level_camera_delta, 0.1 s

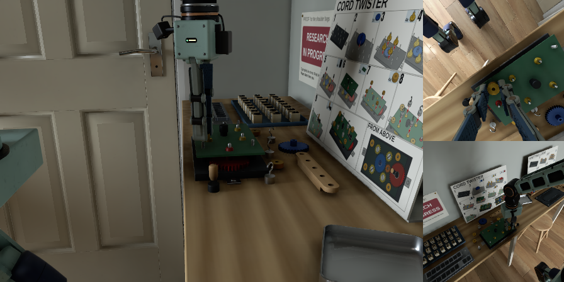R -20 179 656, -1 100 1, 28 0 96, 22. Base. Camera 261, -1 30 95, 100 2 0

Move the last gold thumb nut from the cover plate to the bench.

R509488490500532500492
